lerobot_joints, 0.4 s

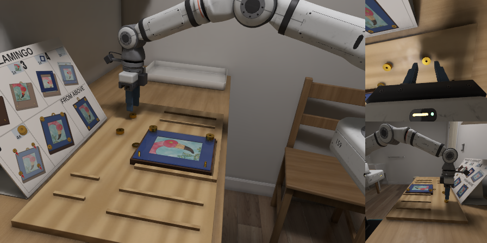R joints 19 70 45 0 65 -9, 759 -242 66, 0 0 -100, -18 -98 0, 40. Torso joints 542. Camera 543 618 444, 5 -90 -44, -99 -9 8
{"j1.pos": 19.1, "j2.pos": 70.2, "j3.pos": 44.9, "j4.pos": 0.2, "j5.pos": 65.1, "j6.pos": -9.1, "grip.pos": 36, "t1.pos": 542.4}

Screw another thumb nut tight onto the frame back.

{"j1.pos": 19.2, "j2.pos": 71.4, "j3.pos": 44.6, "j4.pos": 0.2, "j5.pos": 64.3, "j6.pos": -9.2, "grip.pos": 36, "t1.pos": 542.3}
